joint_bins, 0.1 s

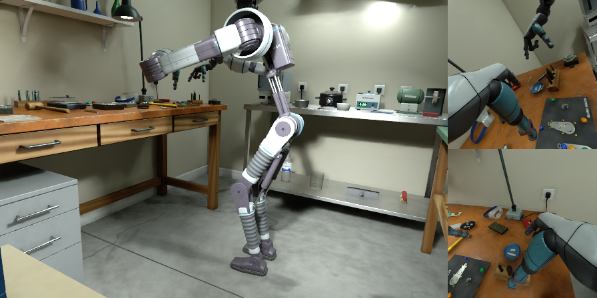R joints 46 72 -15 98 87 -58 30, 715 -489 1086, 7 52 -85, 99 -15 -1, 85, tips 21 -14 152, 22 129 153, 8 54 93. L joints 88 21 -69 99 58 -47 12, 726 -217 1055, 19 -30 -93, -44 83 -35, 85, tips 21 14 152, 22 -129 153, 8 -54 93. Torso joints 492. Base. Camera -499 1641 1069, 40 -89 -21, -91 -42 4

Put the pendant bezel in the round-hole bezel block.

128 128 128 128 128 128 128 183 128 128 128 128 128 128 128 128 128 131 124 125 125 133 120 127 182 128 128 128 128 128 128 128 128 128 128 128 128 128
